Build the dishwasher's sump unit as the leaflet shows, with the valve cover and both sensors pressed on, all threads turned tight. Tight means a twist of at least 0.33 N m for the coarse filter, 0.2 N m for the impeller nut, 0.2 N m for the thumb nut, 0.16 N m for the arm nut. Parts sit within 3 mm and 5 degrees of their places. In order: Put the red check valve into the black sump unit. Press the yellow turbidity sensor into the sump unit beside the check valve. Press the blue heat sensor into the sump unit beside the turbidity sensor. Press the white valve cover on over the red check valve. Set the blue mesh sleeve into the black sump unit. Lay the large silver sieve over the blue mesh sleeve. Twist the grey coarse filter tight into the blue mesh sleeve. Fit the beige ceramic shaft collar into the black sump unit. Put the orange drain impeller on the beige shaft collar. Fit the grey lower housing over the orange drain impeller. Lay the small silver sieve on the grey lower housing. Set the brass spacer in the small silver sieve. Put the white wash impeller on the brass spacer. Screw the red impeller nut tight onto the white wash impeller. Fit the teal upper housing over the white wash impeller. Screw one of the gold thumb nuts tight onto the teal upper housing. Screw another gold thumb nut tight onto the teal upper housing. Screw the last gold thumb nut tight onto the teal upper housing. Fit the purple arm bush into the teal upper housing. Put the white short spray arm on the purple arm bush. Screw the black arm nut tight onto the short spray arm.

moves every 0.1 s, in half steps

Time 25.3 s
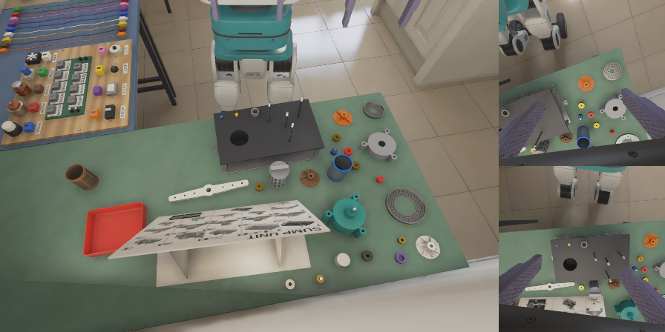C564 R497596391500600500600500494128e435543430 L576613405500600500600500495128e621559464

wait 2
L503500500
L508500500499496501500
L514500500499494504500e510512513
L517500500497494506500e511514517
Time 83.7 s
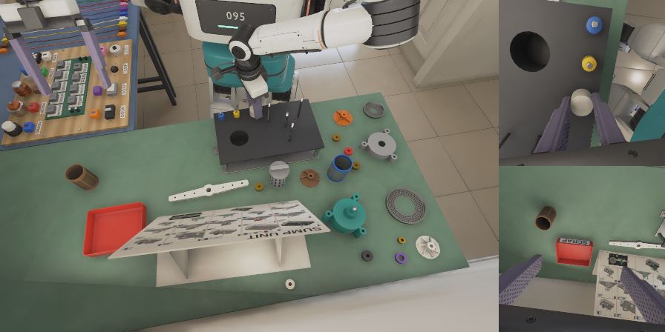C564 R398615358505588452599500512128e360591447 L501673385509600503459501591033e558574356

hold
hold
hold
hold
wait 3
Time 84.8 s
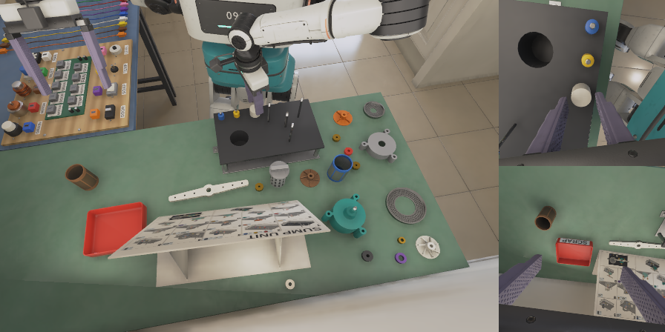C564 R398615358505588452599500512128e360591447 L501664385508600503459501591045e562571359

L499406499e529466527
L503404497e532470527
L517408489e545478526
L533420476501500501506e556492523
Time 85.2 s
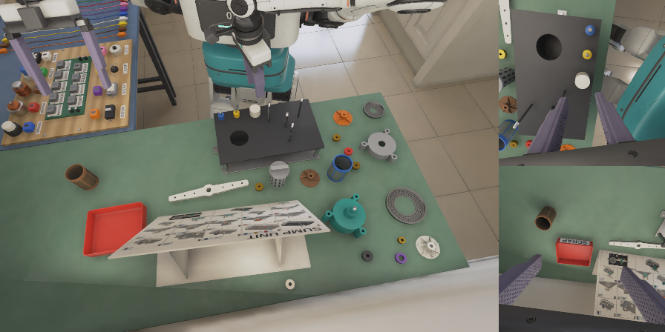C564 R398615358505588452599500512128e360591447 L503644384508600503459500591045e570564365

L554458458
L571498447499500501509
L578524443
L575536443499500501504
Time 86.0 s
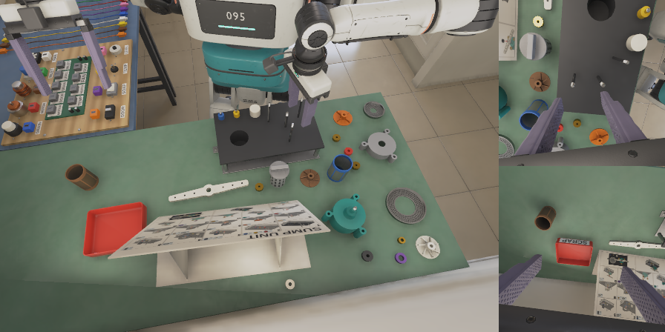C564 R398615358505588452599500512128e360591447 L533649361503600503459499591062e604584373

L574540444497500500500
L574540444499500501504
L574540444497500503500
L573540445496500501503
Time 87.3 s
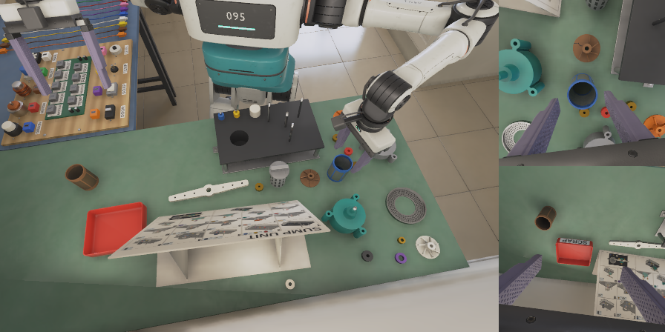C564 R398615358505588452599500511128e360591447 L564667338500600500459500591073e620601387

L497522500
L499542501
L499548501
L499542501499500501500
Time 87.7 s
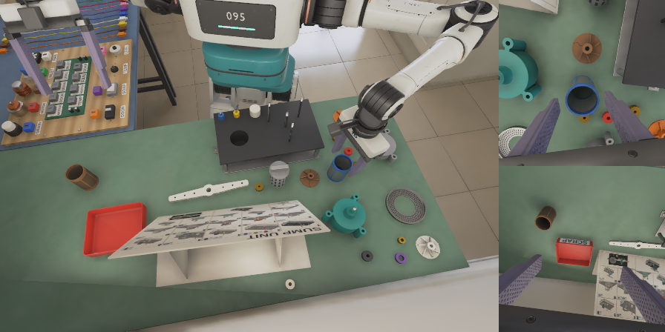C564 R398615358505588452599500512128e360591447 L564674338500600501459500591073e620603387

L499524501
L500508500
hold
L500500500500500500471
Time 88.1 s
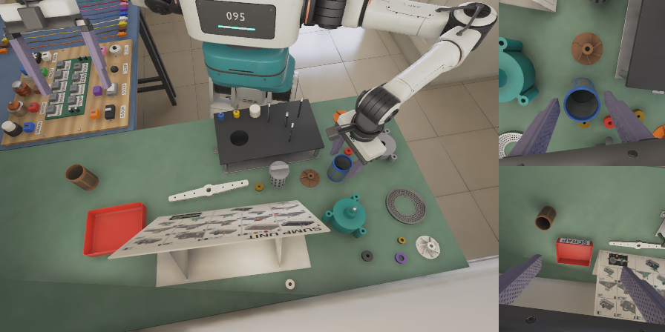C564 R398615358505588452599500512128e360591447 L564677338500600500459500591073e621604387

hold
hold
hold
hold
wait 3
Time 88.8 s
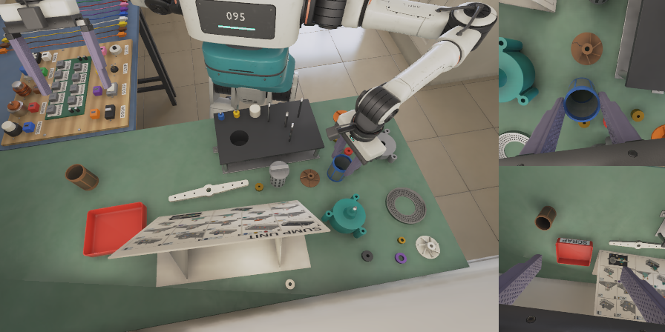C564 R398615358505588452599500512128e360591447 L564677338500600500459500591054e621604387

L500478500
L500452500
L500430500
L500414500
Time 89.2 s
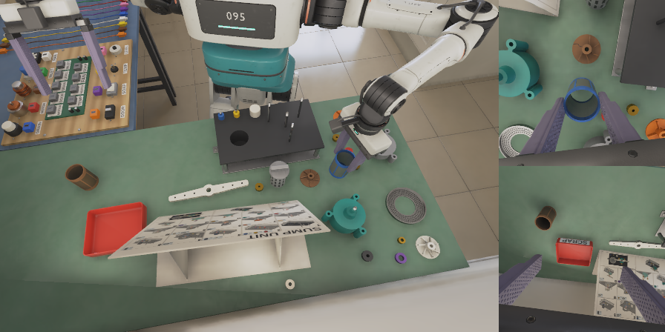C564 R398615358505588452599500512128e360591447 L564668338499600500459500591054e621602387

L500402500
L500398500e490462496
L500398500
L497398500
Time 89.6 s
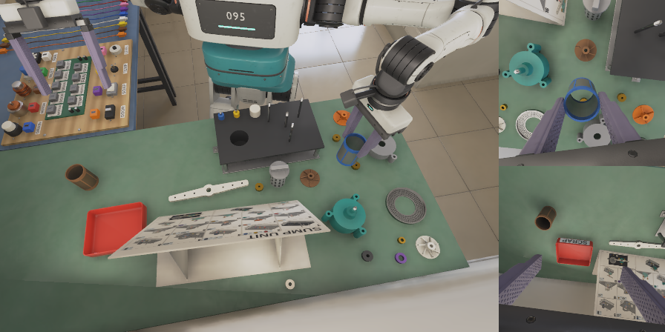C564 R398615358505588452599500512128e360591447 L564646338499600500459500591054e619595387

L484402504
L466412511
L439436518
L418464525
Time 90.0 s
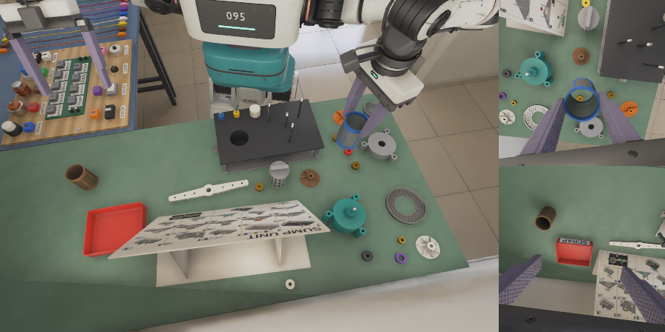C564 R398615358505588452599500511128e360591447 L556627340500600500459500591054e613586382

L405490529e456458470
L401508530e454460470
L401514530e449464468
L402514529
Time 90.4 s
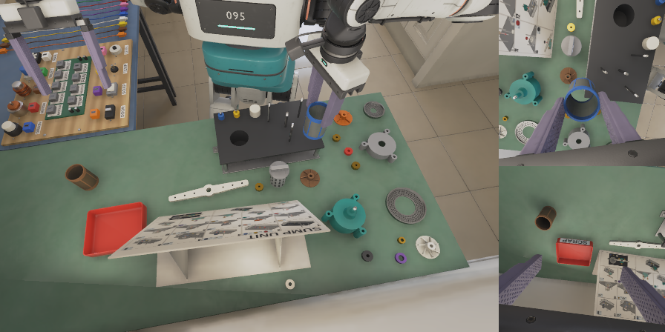C564 R398615358505588452599500511128e360591447 L535627347501600500459500591054e602577375

L402514529
L401514530
L401514530e425470473
L402514529e421470477
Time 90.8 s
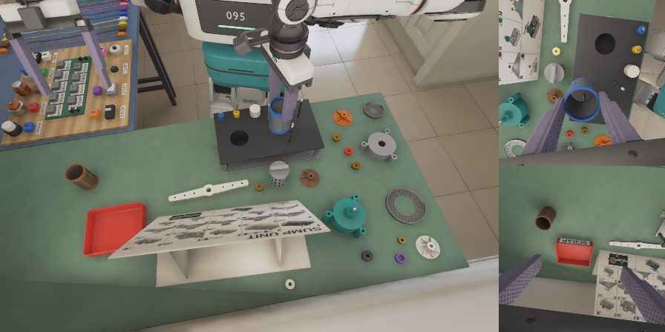C564 R398615358505588452599500511128e360591447 L513630354501600500459500591054e586571368

L404518528
L406528528
L418548525
L435568519
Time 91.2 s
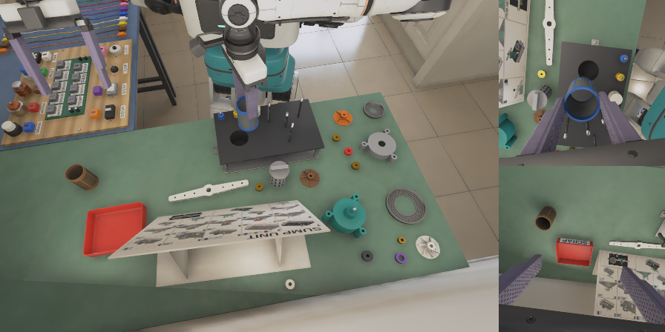C564 R398615358505588452599500511128e360591447 L493637360501600500459500591054e568568362

L460580511
L480580506e475520483
L493564501
L499546501
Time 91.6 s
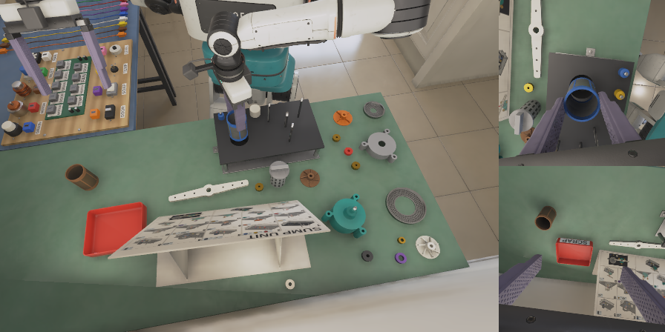C564 R398615358505588452599500511128e360591447 L487653362500600500459500591054e561572358

L501524499
hold
hold
hold
L500500500
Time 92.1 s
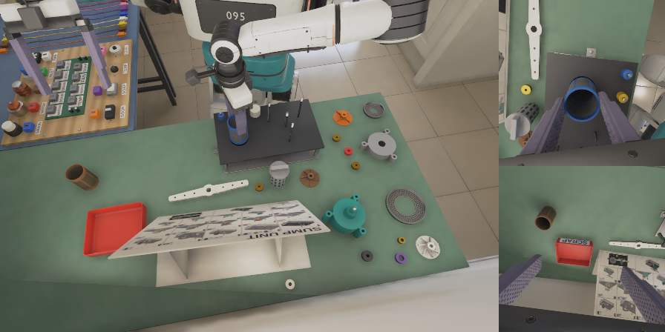C564 R398615358505588452599500512128e360591447 L488656362500600500459500591054e561573357

L499504501
L500508503
L501508501
L501506499
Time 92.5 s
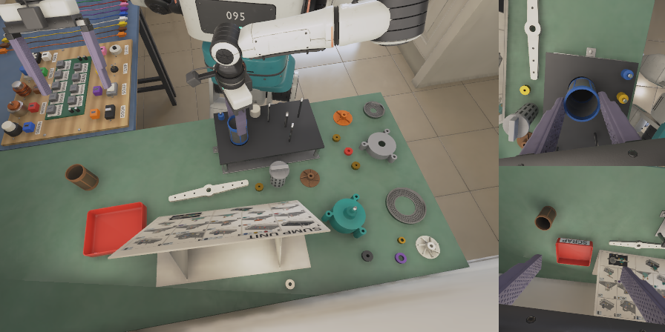C564 R398615358505588452599500512128e360591447 L488658362500600500459500591054e561573357

L500502497
hold
L500500500
L501500501
L501500504
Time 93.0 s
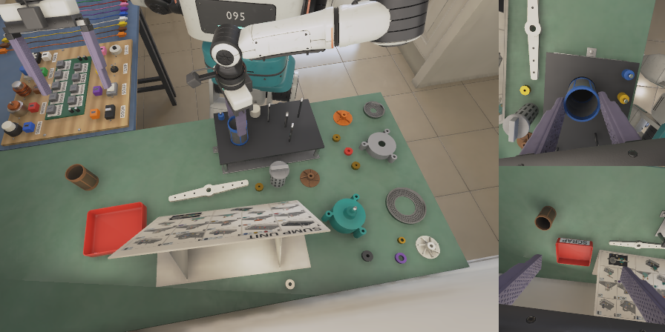C564 R398615358505588452599500512128e360591447 L488658362500600500459500591054e561574357

L500500503
L497500500
hold
L497502497
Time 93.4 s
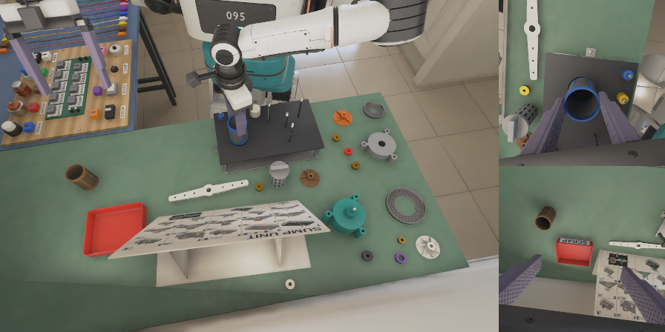C564 R398615358505588452599500512128e360591447 L487658362500600500459500591054e561574357

L499502499
L500504500
L503504500
hold
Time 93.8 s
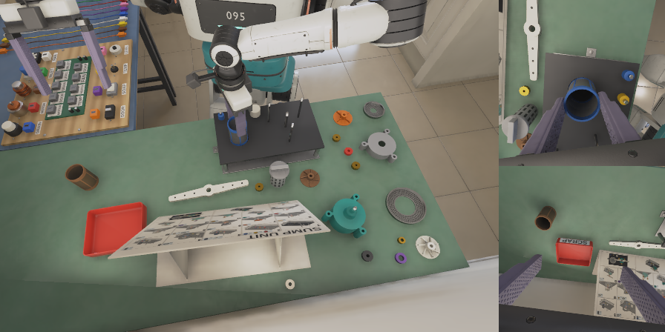C564 R398615358505588452599500512128e360591447 L487659362500600500459500591054e561574357

hold
hold
L499512501
L499524501
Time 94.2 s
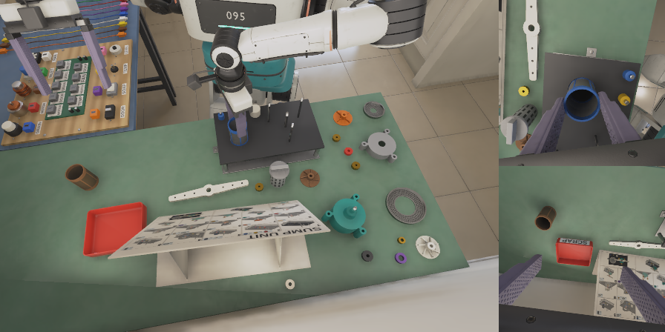C564 R398615358505588452599500512128e360591447 L487660362500600500459500591054e561574357

L500536500
L501544499
L500544500
L500540500
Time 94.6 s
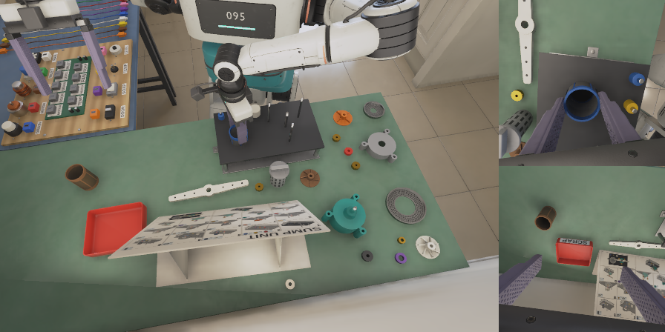C564 R398615358505588452599500512128e360591447 L487669362500600500459500591054e559578354

L500532500
L501522501
L500510500
hold
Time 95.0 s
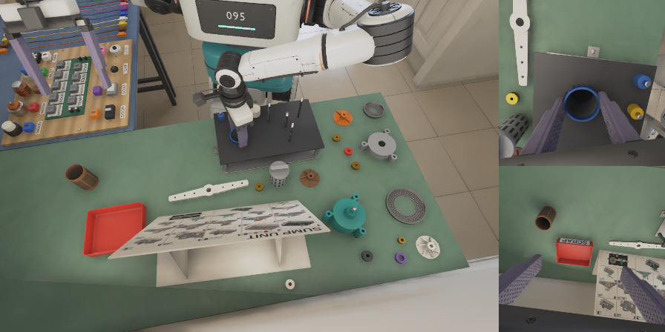C564 R398615358505588452599500512128e360591447 L487674362500600500459500591054e558581353

L500500500
hold
L500500500500500500512
hold
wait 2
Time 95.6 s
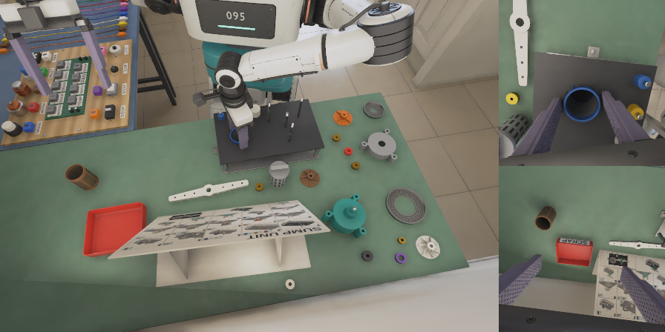C564 R398615358505588452599500512128e360591447 L488674362500600500459500591066e558581353

hold
hold
L500478500
L500452500
L500428500e513464518
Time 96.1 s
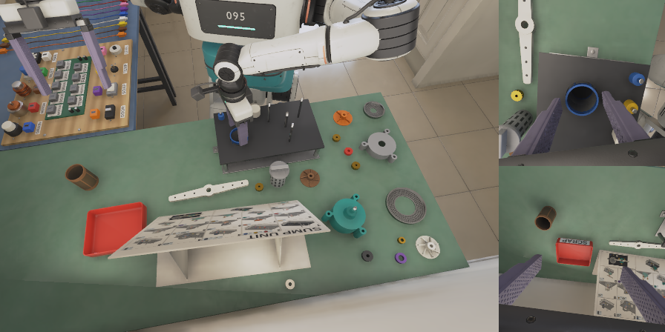C564 R398615358505588452599500512128e360591447 L488667362500600500459500591066e559579354

L500414500e514458523
L500402500
L504400499500500500503
L523406492
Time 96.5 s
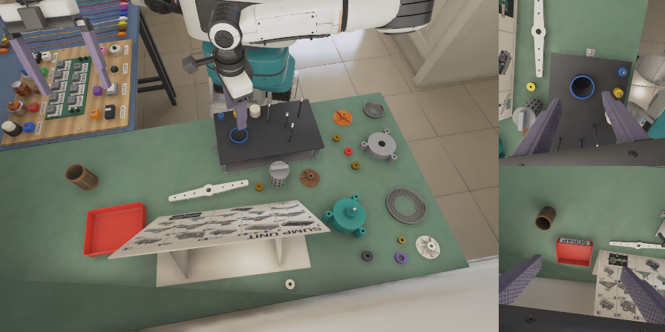C564 R398615358505588452599500512128e360591447 L488645361499600499459500591066e563570359

L544420482501500499508
L570454471
L588490464500500497506
L595516463e585526518
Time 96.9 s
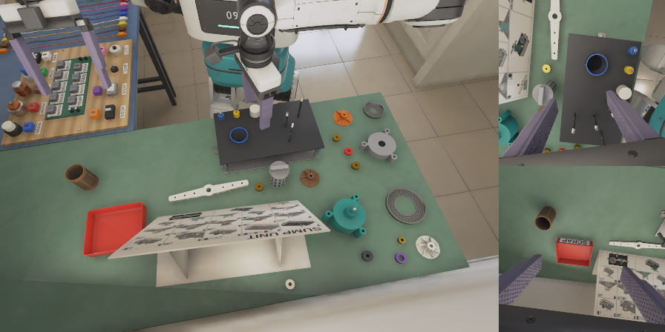C564 R398615358505588452599500512128e360591447 L504638355500600500459500591080e577570363

L594526461500500500505e583532522
L592528463e580538522
L594528461499500499505e575540525
L594528461e569540527
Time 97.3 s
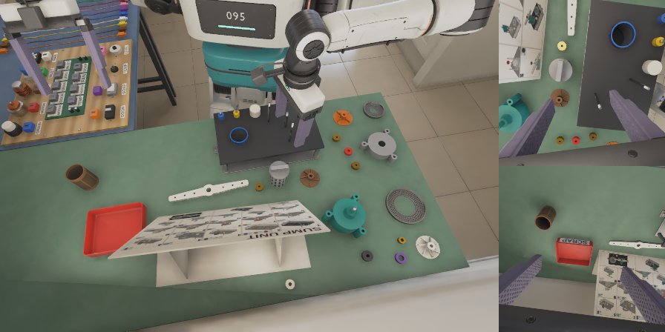C564 R398615358505588452599500512128e360591447 L525644346499600499459500591090e595578368

L594530464500500497505e563542530
L592530463e558540533
L594528461500498500505e552540536
L594526461
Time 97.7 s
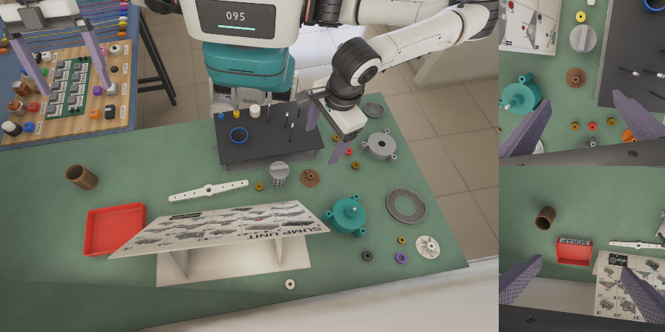C564 R398615358505588452599500512128e360591447 L545650338499600500458499591100e609588376

L592528463499500499505
L592528463
L592528463500500497506
L592528463
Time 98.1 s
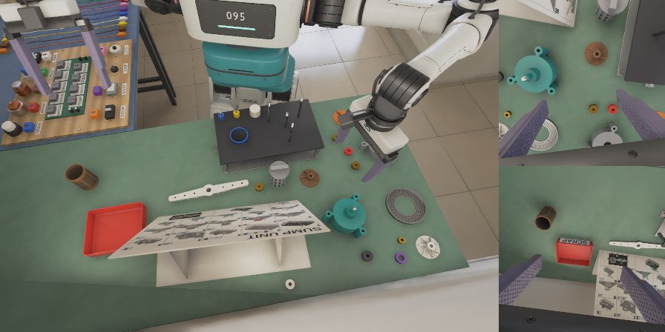C564 R398615358505588452599500512128e360591447 L566656330499600500459500591111e617596383

L592528463499500499505
L594528461e515516521
L594528461499500499505e511510517
L594528461
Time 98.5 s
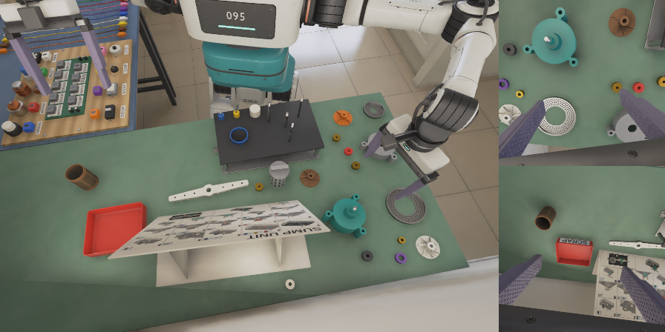C564 R398615358505588452599500512128e360591447 L586662321499600500459500591121e621600388

L592530463500500500505
L591536464
L584542465
L568554472
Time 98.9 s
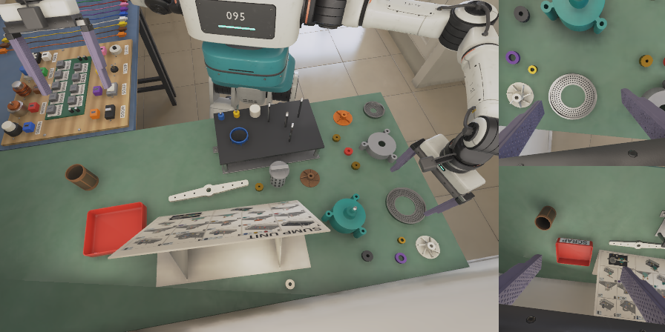C564 R398615358505588452599500512128e360591447 L606671314499600500459499591126e621603387

L548562478
L526556486
L509542494
L501524499
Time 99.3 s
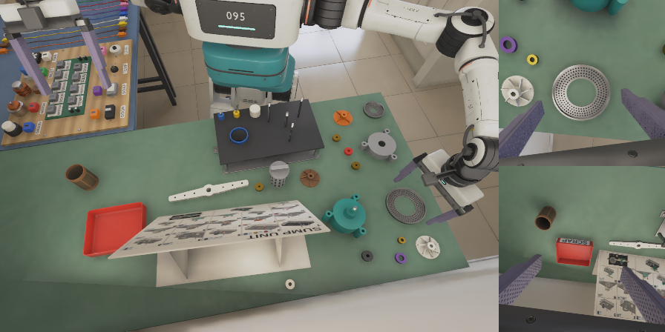C564 R398615358505588452599500512128e360591447 L611682311499600500459499591126e620606385

L500508500499500499500
L500500500
hold
hold
hold
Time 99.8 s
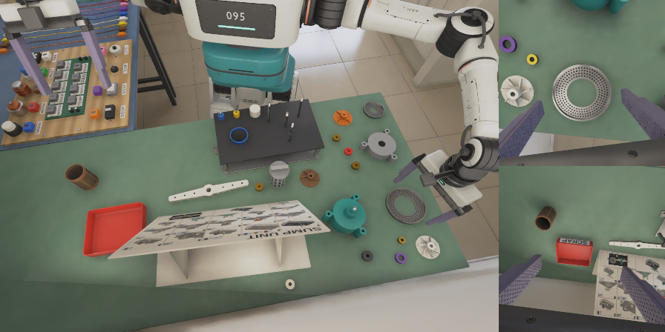C564 R398615358505588452599500512128e360591447 L611682311500600500459500591126e620606385

L499514499
L499528499
L500536500
L500538500e496500493
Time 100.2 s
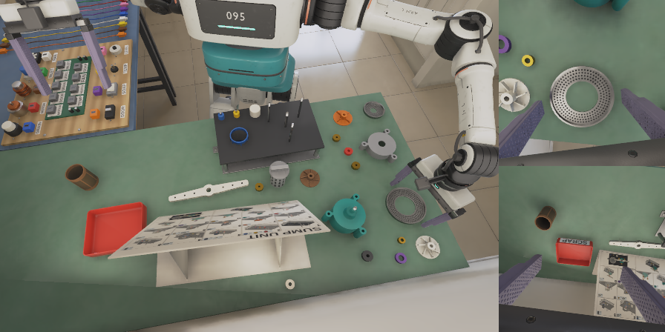C564 R398615358505588452599500512128e360591447 L611689311500600500459500591126e620607385

L500534500
L500524500
L499514501
hold
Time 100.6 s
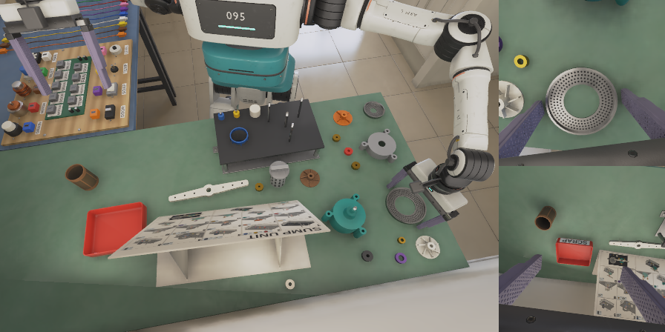C564 R398615358505588452599500512128e360591447 L610693311500600500459500591126e619607384

hold
L500500500500500500473
hold
hold
hold
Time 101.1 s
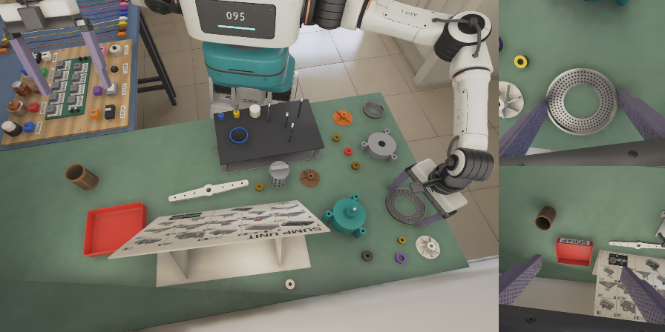C564 R398615358505588452599500512128e360591447 L610693311500600500459500591110e619607384

hold
hold
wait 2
L500476500
L500450500
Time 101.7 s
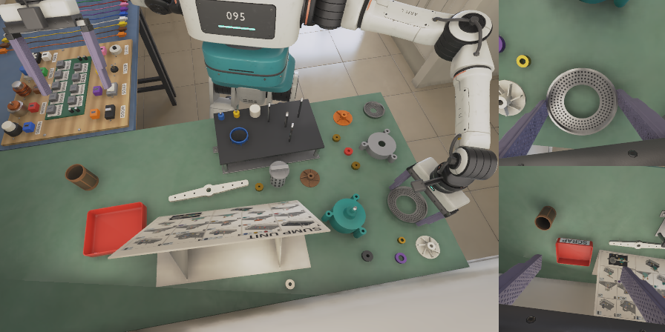C564 R398615358505588452599500512128e360591447 L610690311500600500459500591110e619607384

L499424499
L496408501
L480400508
L462404515
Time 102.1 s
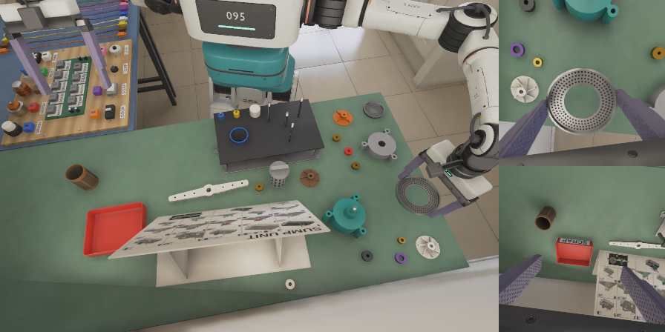C564 R398615358505588452599500511128e360591447 L607670312500600499459500591110e621604387

L439422524
L421442533
L409460539e499484501
L404470539e496480499
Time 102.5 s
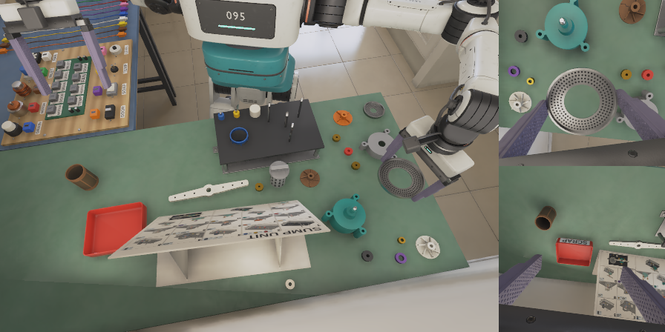C564 R398615358505588452599500512128e360591447 L590658320501600499459501591110e621600388

L401476539
L399478540
L399476540
L399476540
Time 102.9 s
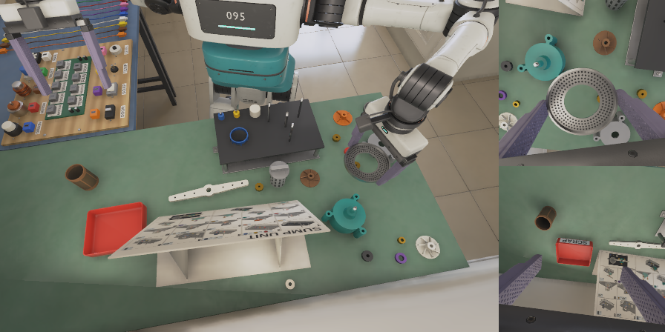C564 R398615358505588452599500511128e360591447 L568653329501600499459501591110e618596385

L401476539
L401476539e466462469
L399478540
L399476540
